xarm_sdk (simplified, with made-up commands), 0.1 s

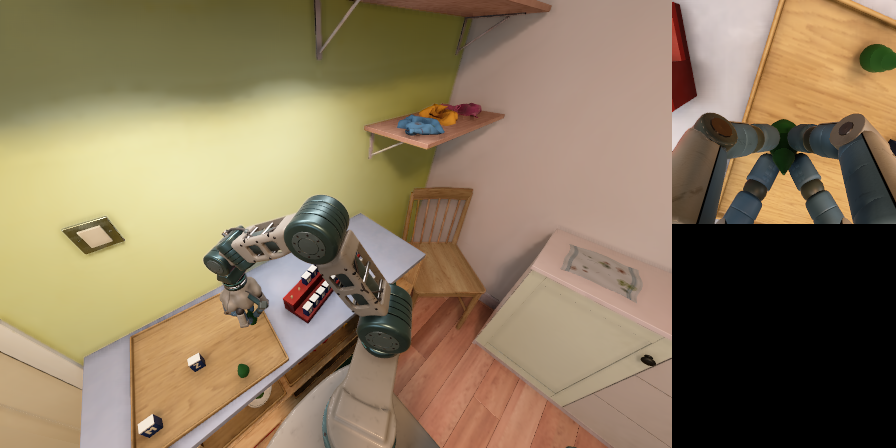R 472 77 921, 1 1 -100, 47 88 1, 17, tips 0 -18 157, 18 0 157, 0 18 158, -18 0 157. Base. Camera 6 108 1582, 61 -50 -62, -64 -77 0
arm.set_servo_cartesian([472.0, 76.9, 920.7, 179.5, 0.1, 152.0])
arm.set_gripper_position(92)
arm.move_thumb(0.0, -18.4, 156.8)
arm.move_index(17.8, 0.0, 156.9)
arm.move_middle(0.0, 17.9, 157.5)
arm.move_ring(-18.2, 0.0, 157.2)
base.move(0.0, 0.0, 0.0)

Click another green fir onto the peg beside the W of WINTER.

arm.set_servo_cartesian([477.0, 9.2, 941.6, 179.8, -0.1, 152.0])
arm.set_gripper_position(11)
arm.move_thumb(0.0, -8.4, 151.8)
arm.move_index(1.8, 0.0, 148.9)
arm.move_middle(0.0, 0.9, 148.5)
arm.move_ring(-1.2, 0.0, 148.2)
